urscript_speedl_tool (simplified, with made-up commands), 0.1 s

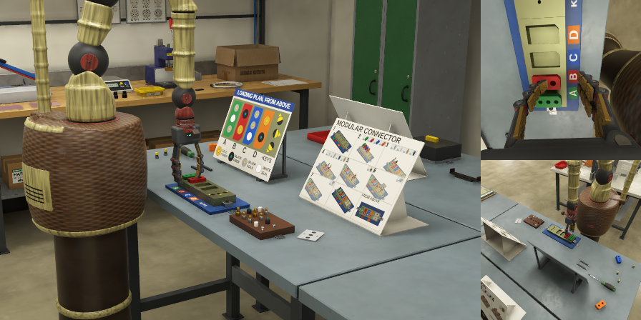R -178 660 2247, 4 100 1, -86 4 -51, 68. Base. Camera 725, 0 26 97, 100 0 0

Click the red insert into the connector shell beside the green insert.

speedl(in_tool([0.000, 0.000, 0.000, 0.00, 0.00, 0.00]), a=5)
rq_move(128)
set_base([0.000, 0.000, 0.00])
